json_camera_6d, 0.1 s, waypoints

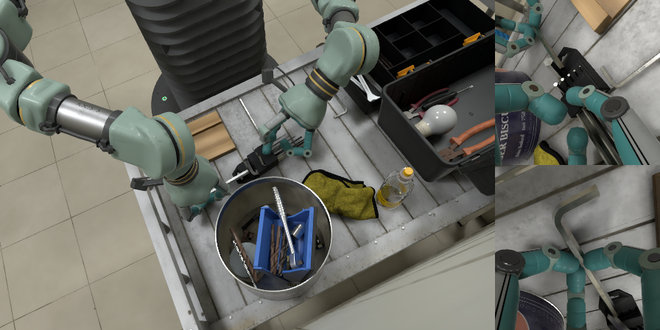R -83 69 682, 15 41 90, 43 -85 31, 2, tips 0 -7 133, 12 8 133, -6 2 132. L 41 -34 691, -58 68 44, -23 -66 72, 12, tips 0 -4 144, 16 -10 108, -16 -10 108. Base. Camera 643, -12 -43 -90
{"right": {"position": [-0.083, 0.069, 0.682], "rotation": [-0.891, -0.339, 0.303, 0.429, -0.848, 0.311], "gripper": 0.002, "thumb": [0.000, -0.007, 0.133], "index": [0.012, 0.008, 0.133], "middle": [-0.006, 0.002, 0.132]}, "left": {"position": [0.041, -0.034, 0.691], "rotation": [-0.782, -0.318, -0.536, -0.226, -0.657, 0.719], "gripper": 0.012, "thumb": [0.000, -0.004, 0.144], "index": [0.016, -0.010, 0.108], "middle": [-0.016, -0.010, 0.108]}, "base": [0.000, 0.000, 0.000]}

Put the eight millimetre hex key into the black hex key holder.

{"right": {"position": [-0.077, 0.069, 0.687], "rotation": [-0.904, -0.305, 0.299, 0.393, -0.868, 0.303], "gripper": 0.000, "thumb": [0.000, 0.005, 0.123], "index": [-0.005, -0.003, 0.118], "middle": [0.011, -0.007, 0.116]}, "left": {"position": [0.043, -0.029, 0.698], "rotation": [-0.787, -0.306, -0.536, -0.228, -0.664, 0.713], "gripper": 0.017, "thumb": [0.000, 0.013, 0.153], "index": [0.016, -0.010, 0.108], "middle": [-0.016, -0.010, 0.108]}, "base": [0.000, 0.000, 0.001]}
